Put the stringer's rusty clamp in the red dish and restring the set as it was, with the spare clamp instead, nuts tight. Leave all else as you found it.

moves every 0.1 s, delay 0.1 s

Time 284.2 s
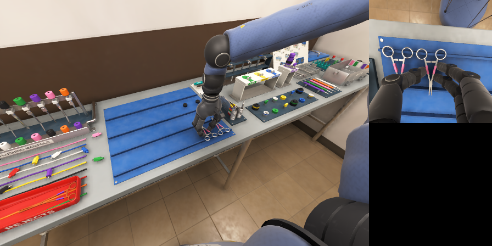C544 R525628368500600500411500454017t500481676i515523678m485518678e623500357 E486544

R499496499t500505499i500495499m500497499
R499492499t500505499m500496499
R499487499t500506498i500494499m500495499
R499483498
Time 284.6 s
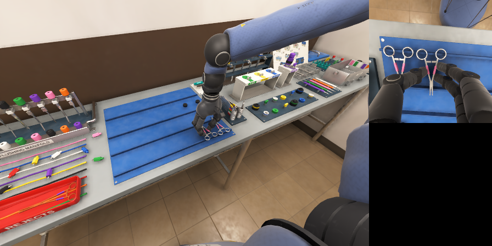C544 R525626369500600500411500454016t500482676i515522678m485518677e624499356 E486544

R499484498t500507497i500493498
R499489499m500495498
R499494500
Rt500507498
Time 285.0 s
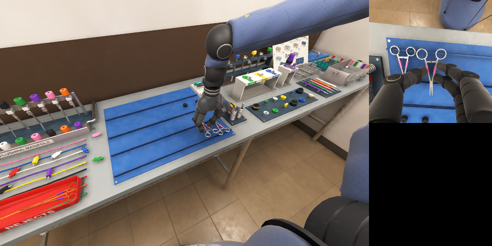C544 R525620369500600500411500454015t500482676i515522678m485518678e625496354 E486544

Ri500493498
Rt500508497
hold
R501496499i500492497m500494498
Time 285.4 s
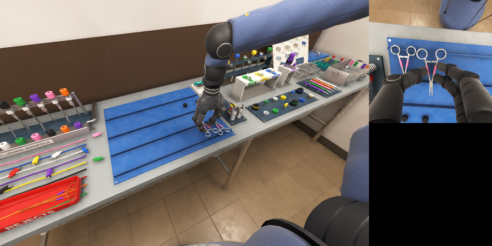C544 R525620369500600500411500454015t500482676i515522678m485517677e625496354 E486544

R502491501
R507485506e510496491
R515480514500501500500t500509497e518497486
R523477521500502501500e524499481
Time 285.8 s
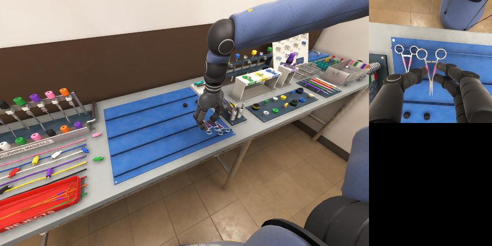C544 R528616371500600500411500454015t500483676i515522678m485517677e629495350 E486544

R528475525
R530474527500502500500
R529474528
R530476528500502499500e515499486
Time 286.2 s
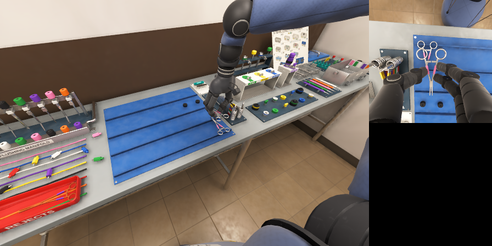C544 R540605383498600500410498456015t500483676i515522678m485517677e639495342 E486544

R531480529500502499500e513500488
R532487530500502500500e512504491
R533495531e511507494
R528501526500501499500e508508497
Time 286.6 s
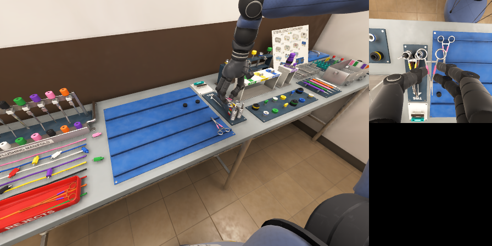C544 R552599395498600499409497459015t500483676i515522678m485517677e644495338 E486544

R520507518500501499500e505509500
R511508510501501499500
R504506503
R500503499
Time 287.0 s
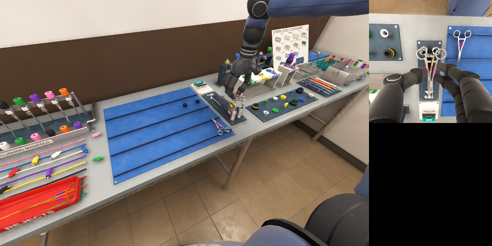C545 R562602404498600498408497460015t500483676i515522678m485517677e646498337 E486544

hold
R499499499
hold
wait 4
R499504498
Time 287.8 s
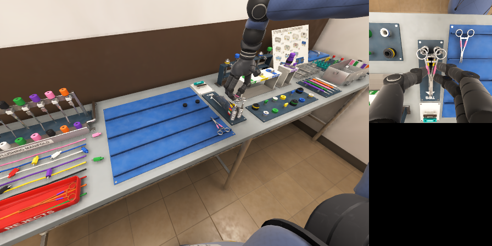C544 R562602404498600499408498460015t500483676i515522678m485517677e646498337 E486544

R499510498
R499515498
R499518499
R499516499
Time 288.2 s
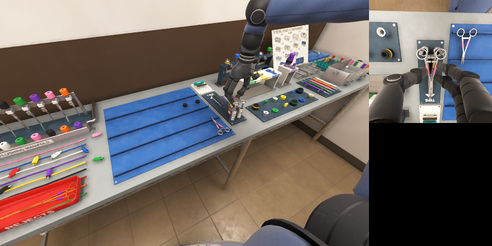C544 R562607404498600499408498460015t500483676i515522678m485517677e647501338 E486544

R499512499e501505502
R499508499
R499504498
R499502498
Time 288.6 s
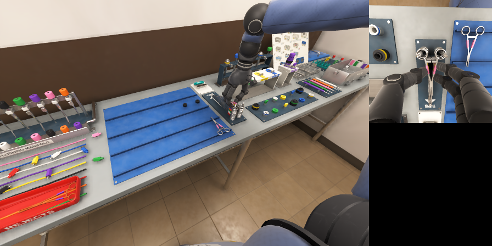C544 R562614404498600499408498460015t500483676i515522678m485517677e646503340 E486544

hold
R499499499500501500500
hold
hold
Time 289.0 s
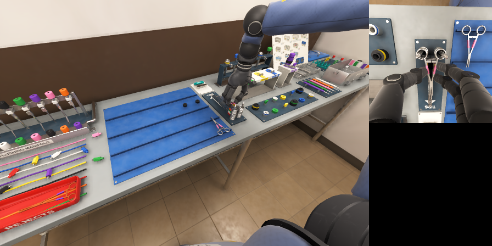C544 R562614404498600499408498461015t500483676i515522678m485517677e647503340 E486544

Rt500507497i500494498m500495498
Rt500502499i500498499m500498499
Rt500499500i500501500m500501500
Rt500498500i500502500m500502500
Rt500497500i500503500m500504500
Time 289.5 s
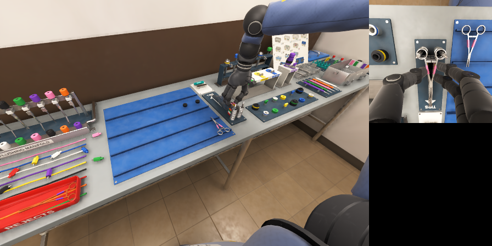C544 R562614404498600499408498461017t500481676i515523678m485518677e647503340 E486544

Rt500496500i500504500m500504500
Rt500488500i500508500m500509500
Rt500490500i500505500
Ri500502500
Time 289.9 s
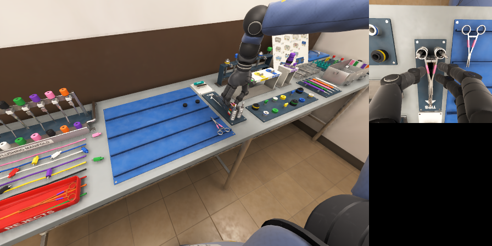C544 R562614404498600499408498461027t500476677i515527678m485523677e647503340 E486544

Rt500498500m500503501
R500497499
R500493499
R499487498
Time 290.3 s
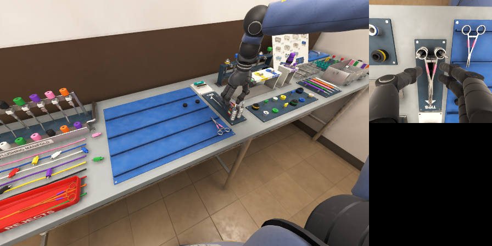C544 R562614404498600499408498461038t500469677i515530678m485529678e647503340 E486544

R499477498
R499470499
R498467498e499487494
R496468495e498486494
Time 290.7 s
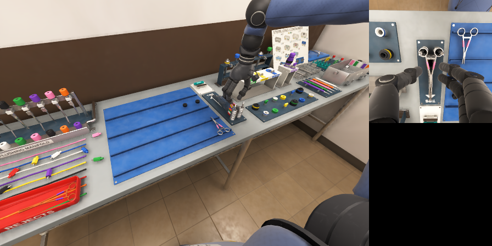C544 R562606404498600499408498461038t500469677i515530678m485529678e647500338 E486544

R488478485500499499500e497490497
R479491474500498499500e497494500
R474503467500497499500e496498503
R472511464500497499500e496501505
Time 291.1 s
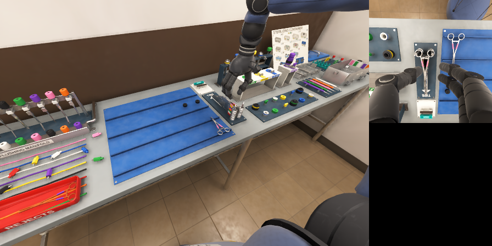C544 R557597398499600500409499460038t500469677i515529678m485529678e646495336 E486544

R474522466500497500500e495506508
R477530470500498500500
R479534474500498500500
R482534478500498500500
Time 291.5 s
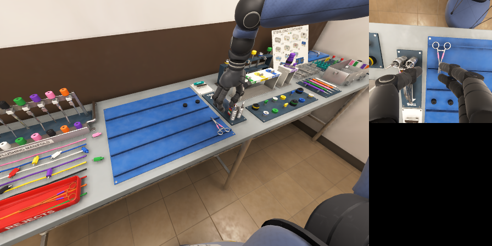C544 R547606384500600501410500456038t500469677i515529678m485529678e642496340 E486544

R489529485e497512510
R494522491
R497513495
R499506498
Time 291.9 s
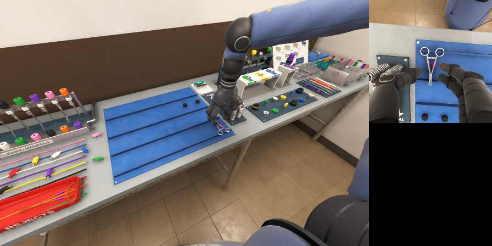C544 R541620377501600501411501454038t500469677i515529678m485529678e639500346 E486544

R500502499
hold
hold
hold
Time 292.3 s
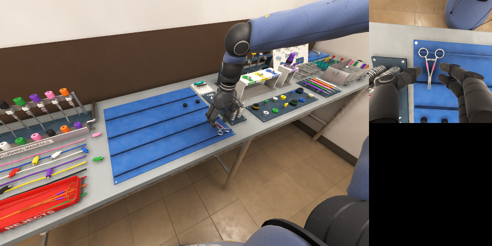C544 R541622377500600500411500454038t500469677i515529678m485529678e639501346 E486544

R499502499500499500500
R499507499499499500500
R500510499
R500510499
R500508499
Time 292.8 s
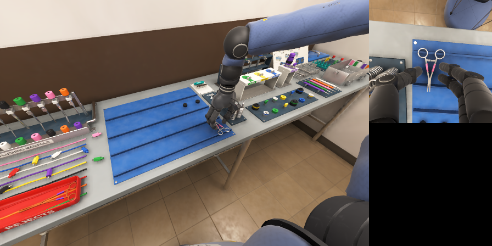C544 R541625377500600499411500454038t500469677i515529678m485529678e638503347 E486544

R499505499
hold
hold
hold
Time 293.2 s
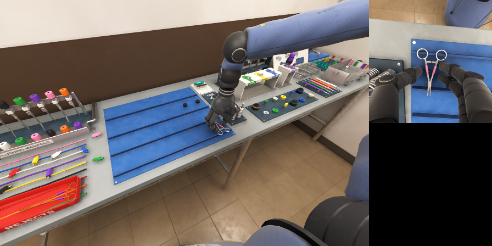C544 R541628377500600499411500454038t500469677i515529678m485529678e638505348 E486544

Rt500505500i500495500m500494500
hold
Rt500505500m500494500
Rt500505500i500495500m500494500
Rt500505500m500494500
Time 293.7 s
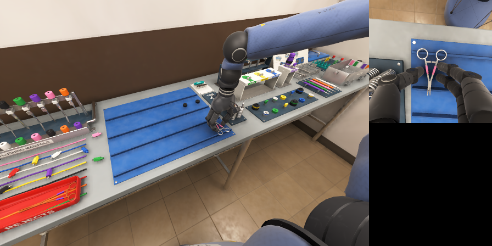C544 R541628377500600499411500454029t500474677i515525678m485524678e638505348 E486544

Rt500505500i500495500m500494500
Rt500505500i500495500m500494500
Rt500501500i500500501m500494500
Rt500499500i500501500m500494500
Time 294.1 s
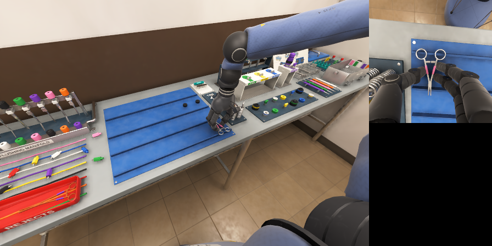C544 R541628377500600499411500454018t500479677i515521678m485517679e638505348 E486544

Rt500503499i500497499m500498499
Rt500508497i500494498m500497498
Rt500512496i500492497m500495497
R500496498i500492497m500494497
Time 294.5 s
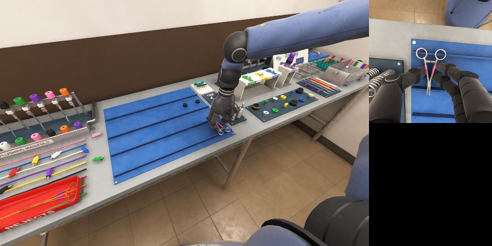C544 R541628377500600499411500454016t500479677i515521678m485515678e638505348 E486544

R500491498m500493497
R499487499e503494495
R499484499e501492495
R499484499
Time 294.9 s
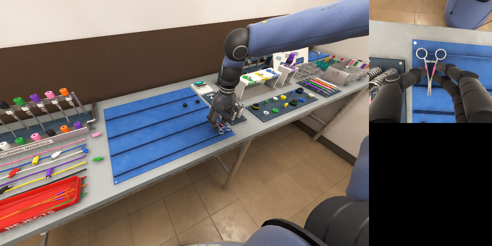C544 R541624377500600500411500454014t500481676i515520678m485514678e639502346 E486544

R499489499
R499494499
hold
hold
